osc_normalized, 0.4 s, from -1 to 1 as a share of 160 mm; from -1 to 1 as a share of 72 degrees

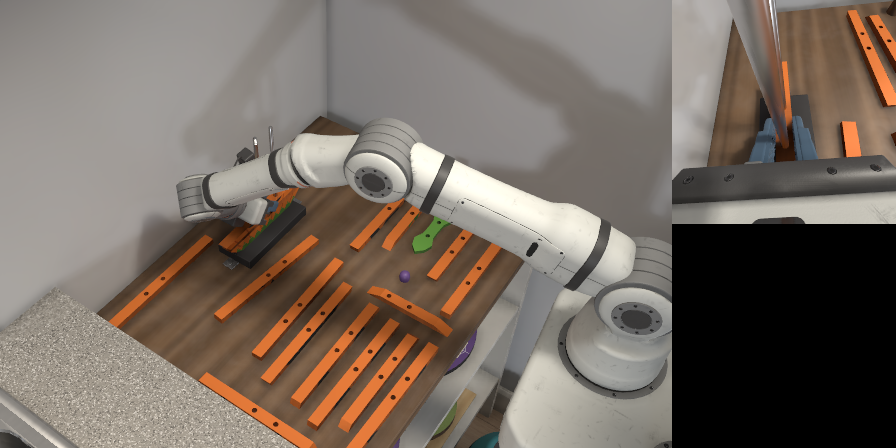R 740 -74 70, -8 -74 -67, -99 11 0, 19. Base. Camera 106 820 1168, 32 -60 -73, -88 -48 0

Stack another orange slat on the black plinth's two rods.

[0.000, 0.000, -0.043, -0.001, 0.001, -0.001, 0.39, 0.000, 0.000, 0.000]
